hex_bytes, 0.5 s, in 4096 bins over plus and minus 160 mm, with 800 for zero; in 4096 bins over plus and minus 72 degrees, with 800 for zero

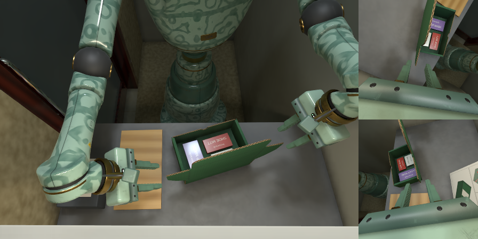R -73 542 110, 64 75 14, 17 4 -98, 38. L 255 509 198, -26 96 -4, -28 -4 96, 35. Base. Camera 1597, -2 90 44, 100 2 0

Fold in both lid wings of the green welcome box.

81C7F6A927E8800814B1B7A3813A9C8318087D7ADF800800800
